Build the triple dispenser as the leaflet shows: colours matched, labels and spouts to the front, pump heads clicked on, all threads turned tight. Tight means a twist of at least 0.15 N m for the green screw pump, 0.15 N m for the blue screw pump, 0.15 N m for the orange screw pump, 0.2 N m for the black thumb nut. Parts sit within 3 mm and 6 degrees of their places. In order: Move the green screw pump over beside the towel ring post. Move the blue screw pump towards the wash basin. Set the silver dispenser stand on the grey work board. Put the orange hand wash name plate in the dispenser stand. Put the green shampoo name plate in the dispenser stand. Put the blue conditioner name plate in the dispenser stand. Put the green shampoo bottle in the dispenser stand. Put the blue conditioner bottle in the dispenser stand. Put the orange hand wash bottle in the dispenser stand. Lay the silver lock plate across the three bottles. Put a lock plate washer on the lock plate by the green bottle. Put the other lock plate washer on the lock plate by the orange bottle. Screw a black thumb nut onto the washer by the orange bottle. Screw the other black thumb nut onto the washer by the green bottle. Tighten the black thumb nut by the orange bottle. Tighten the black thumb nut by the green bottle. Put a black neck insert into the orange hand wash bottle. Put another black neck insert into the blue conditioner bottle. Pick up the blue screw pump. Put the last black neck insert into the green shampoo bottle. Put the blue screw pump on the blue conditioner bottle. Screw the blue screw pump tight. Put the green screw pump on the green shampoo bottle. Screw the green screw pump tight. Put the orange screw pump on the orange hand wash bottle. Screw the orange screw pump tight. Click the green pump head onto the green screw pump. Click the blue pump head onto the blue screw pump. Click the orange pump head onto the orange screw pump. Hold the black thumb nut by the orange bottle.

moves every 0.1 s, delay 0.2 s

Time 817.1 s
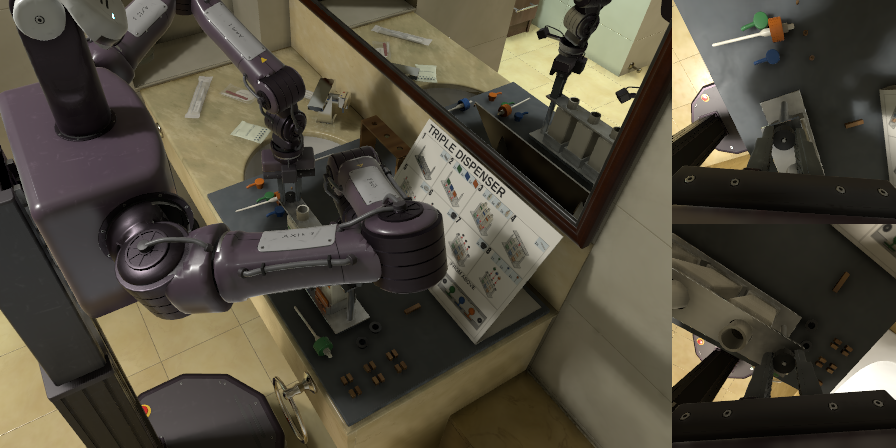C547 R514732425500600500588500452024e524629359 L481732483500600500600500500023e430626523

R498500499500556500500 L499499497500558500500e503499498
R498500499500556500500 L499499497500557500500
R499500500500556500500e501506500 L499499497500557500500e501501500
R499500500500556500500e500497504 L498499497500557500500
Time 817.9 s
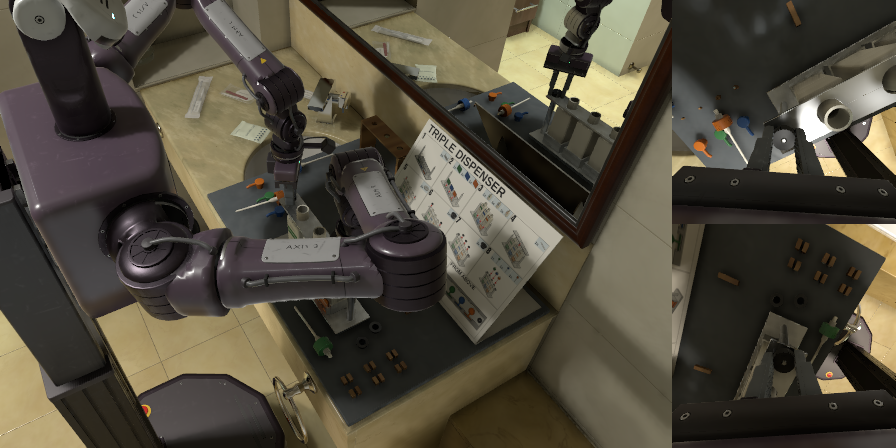C547 R514732424500600500440500420023e525635357 L481732483500600500482500402023e431622521

R499500500500556500500e500503503 L498499498500558500500
R499500500500556500500e500497504 L498499498500558500500e501503500
R499500500500557500500 L499499499500558500500
R499500499500557500500e501507500 L498499499500559500490
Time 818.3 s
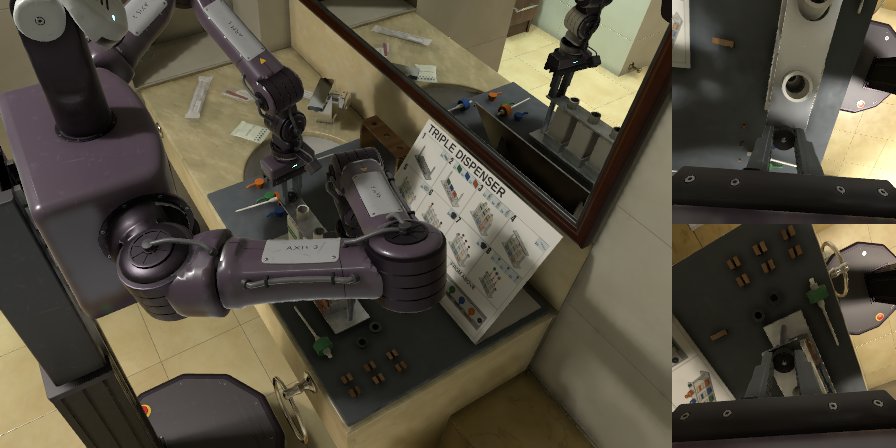C547 R514732424500600500400500493023e525635357 L481732482500600500413500450024e431621520

R499500499500551500500 L499499500500552500490
R499500499500540500500 L499499499500540500500
R499500500500526500490 L499499500500525500500
R499499500500512500490 L500499500500511500500
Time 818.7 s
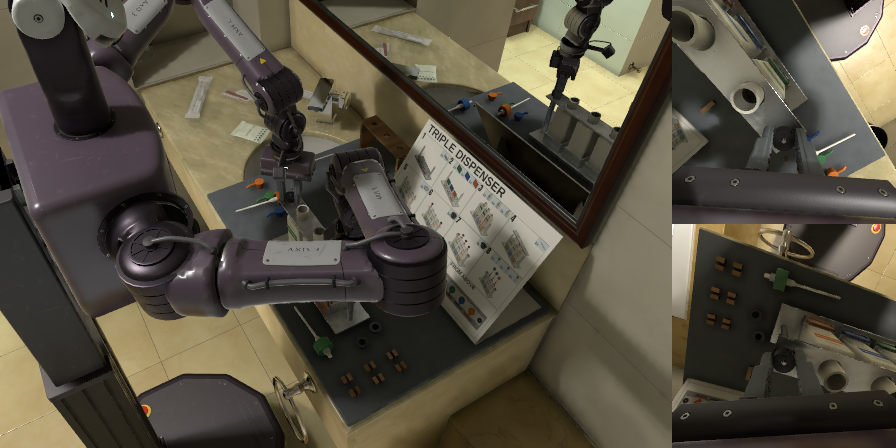C547 R514732424500600500424500565026e525637357 L480732482500600500404500527024e432619519

R499499500500503500490
hold
hold
hold
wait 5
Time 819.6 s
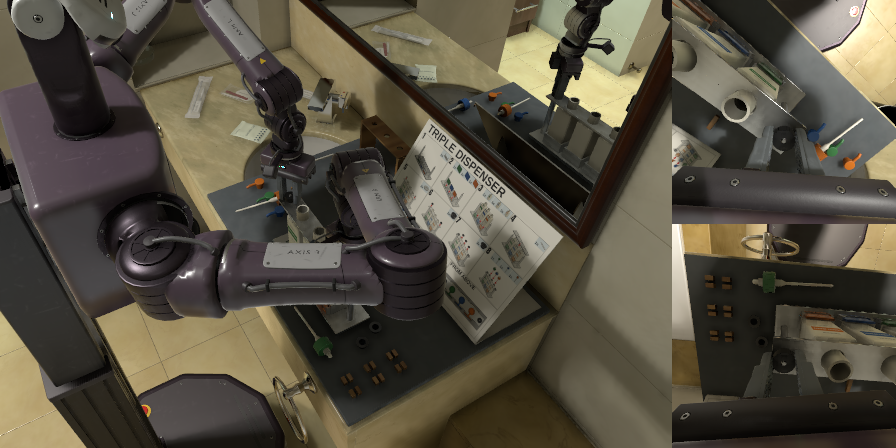C547 R514732424500600500436500577025e525638356 L480732482500600500409500542024e432618518

R499499500500500500510 L500499499500501499510
hold
hold
L500499499500500500500
R499500499
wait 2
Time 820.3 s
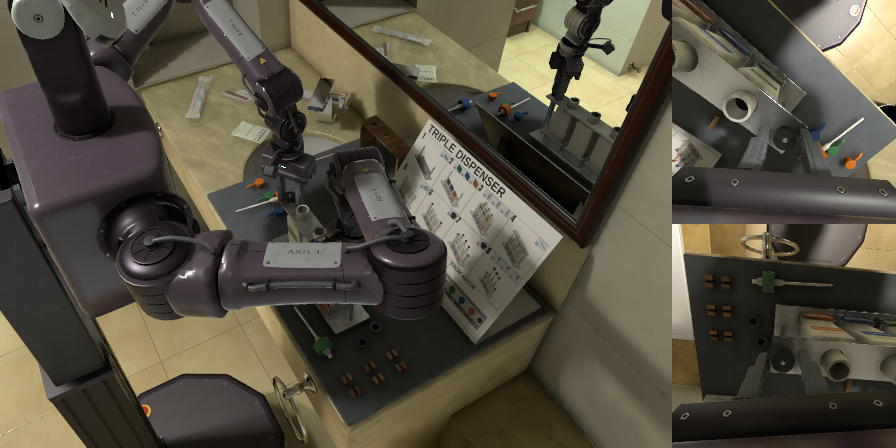C547 R514732425500600500436500577035e525638356 L481732482500600500409500542034e432618518

hold
hold
hold
L499500501
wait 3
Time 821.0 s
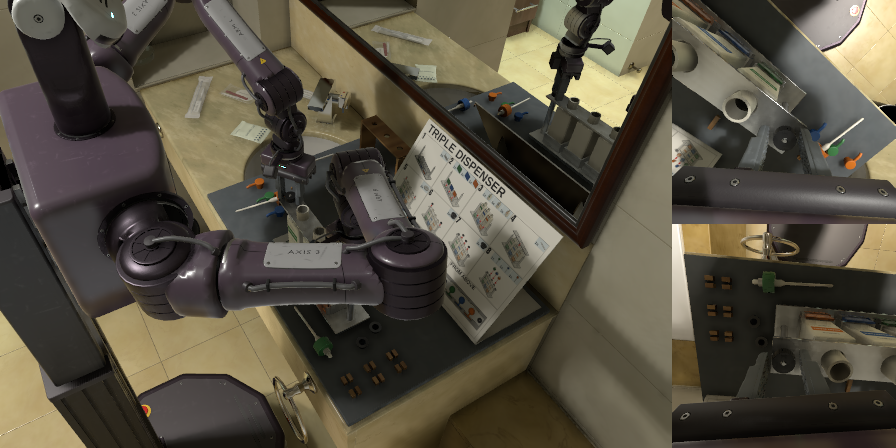C547 R514732424500600500436500577035e525638356 L481732482500600500409500542034e432618518

R500489498501499500500e498487499 L498490501501499499500
R501480493502494499500e496477491 L496480505502496499500
R505479481506481497500e493483465 L491477520505486498500
R509485469510469495507e488495441 L486480536508476495500e470502516
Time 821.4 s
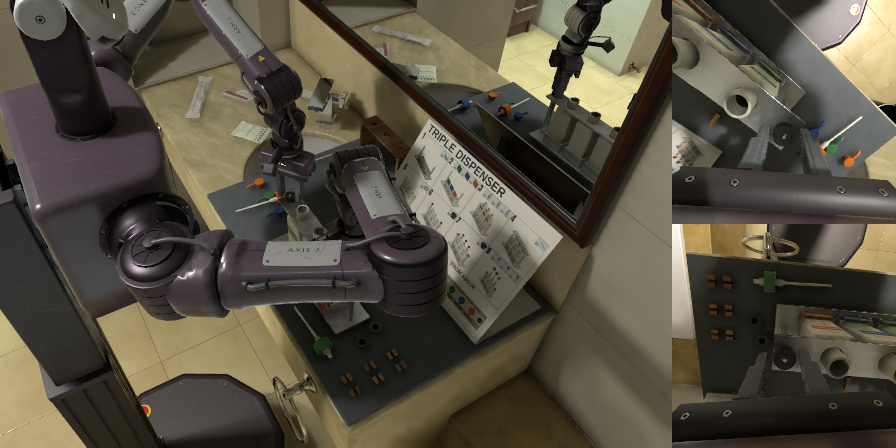C547 R515729424500600501434500575035e525636356 L480729483501600501409500541034e431617519

R510498465511465494500e482506436 L483482547510469493500e463507519
R509513469509468493500 L481485551511466491500e463510517
R506533481506480495500 L483487548510469491500e465513515
R503548493502491498500 L485489541508474491500
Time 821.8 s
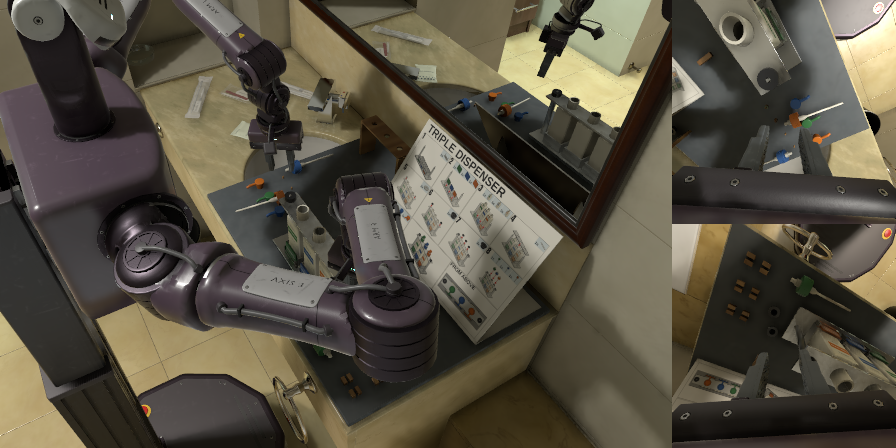C547 R519726411504599516408498539035e519632333 L474721500506599514400506504034e418616524

R501554498500497499500 L490493530506482493500
R499550500 L494496518504489496500
R499537499 L496498507
R499522499e502515506 L498498500
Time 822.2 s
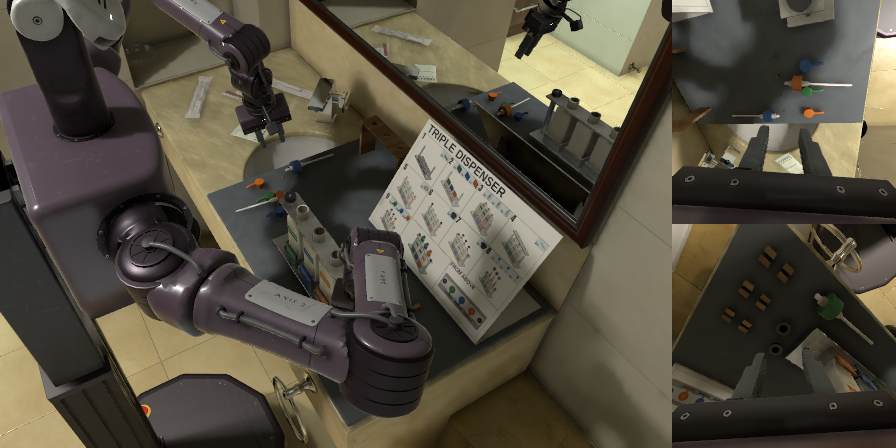C547 R520746408505598520403500526042e518641328 L469717516511596527406519471034e404620529

R498510499e500511502
hold
hold
hold
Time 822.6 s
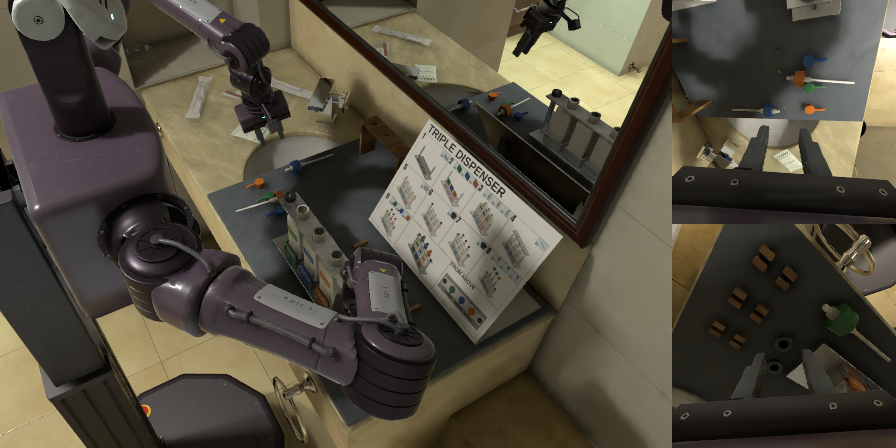C547 R520755407505598520404500526042e519648330 L469716517511595529407520469034e403620529

hold
hold
R500506501
R501514503
R501519505
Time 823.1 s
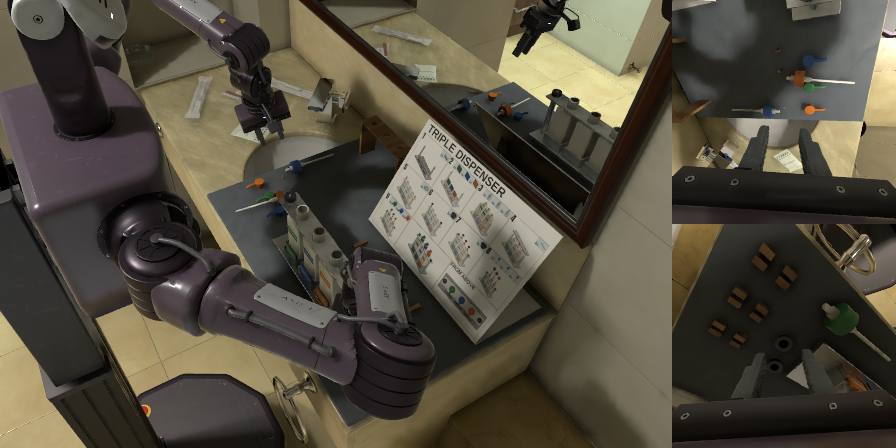C547 R520755408505598520404500526042e519648330 L469716517511595529407520469034e403620529

R501519505
R500516503
R499512502
hold
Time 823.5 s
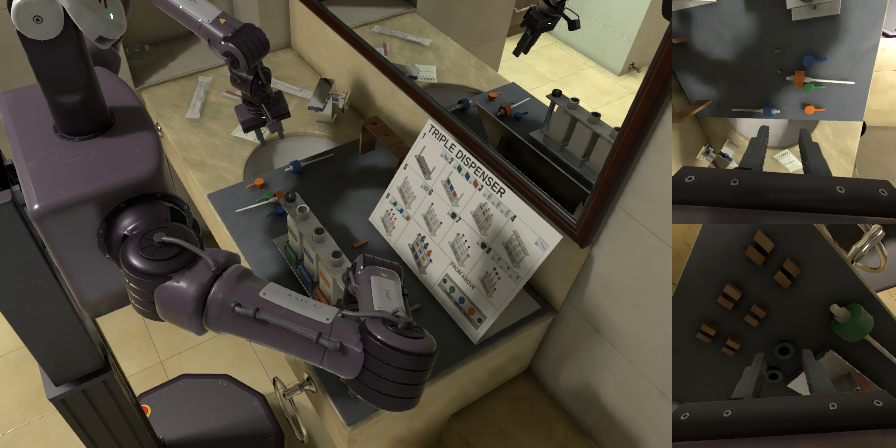C547 R521763410505598520404500526042e520652334 L469716517511595529407520469034e403620529

R499501499
hold
hold
R500499500500500500460
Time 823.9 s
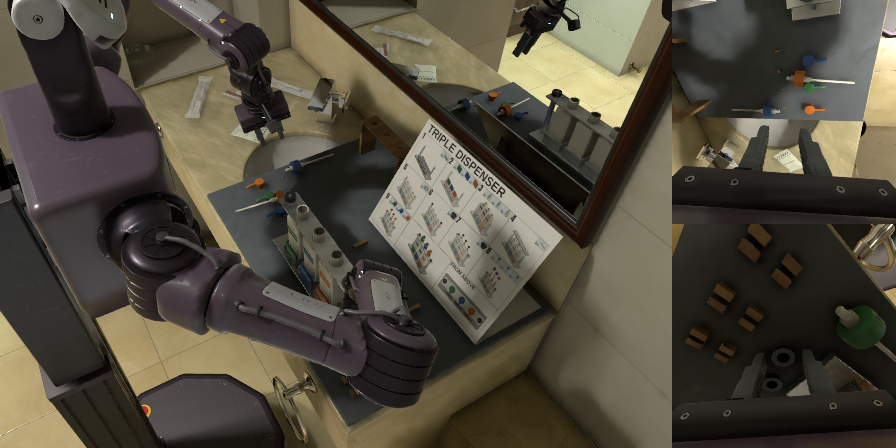C547 R521766410505598520404500526042e521653336 L469716517511595529407520469034e403620529

R500499500500500500460
R499499500500500500460
R499499499500500500465
hold
